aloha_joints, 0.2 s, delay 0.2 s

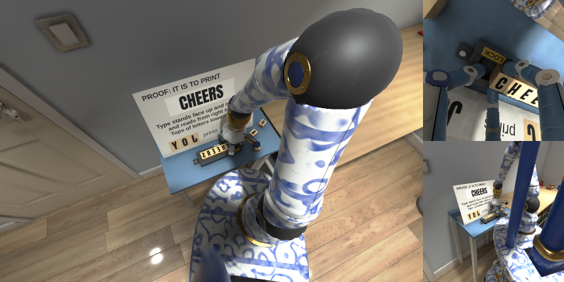R joints -24 15 -2 140 3 25 -99, 329 114 837, 0 1 -100, -48 88 1, 31, tips 0 -21 145, 21 11 146, -22 11 146. Torso joints 489. Base. Head 7 63. Camera 3 158 1493, 45 5 -89, 11 -99 0
[-0.421, 0.255, -0.033, 2.443, 0.047, 0.443, -1.720, 0.22, 0.000, -0.021, 0.145, 0.021, 0.011, 0.146, -0.022, 0.011, 0.146, 0.489, 0.000, 0.000, 0.000, 0.115, 1.096]

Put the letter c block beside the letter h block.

[-0.421, 0.256, -0.032, 2.443, 0.048, 0.441, -1.721, 0.24, 0.000, -0.027, 0.146, 0.023, 0.014, 0.146, -0.023, 0.013, 0.146, 0.489, 0.000, 0.000, 0.000, 0.113, 1.095]
